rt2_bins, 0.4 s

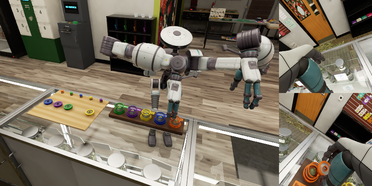R 770 -106 113, 2 -2 -100, 94 -34 2, 45, tips 22 23 153, 34 88 154, 8 88 154. L 832 173 264, 0 0 -100, -100 0 0, 119, tips 21 14 152, 30 -130 154, 6 -130 154. Base. Camera 1462 -301 678, -84 2 -54, 1 100 2

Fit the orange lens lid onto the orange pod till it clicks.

0 131 142 122 128 128 128 190 128 128 128 128 128 128 128 128 128 128 128 128 128 128 128 0 128 128 128 128 128 128 128 128 128 128 128 128
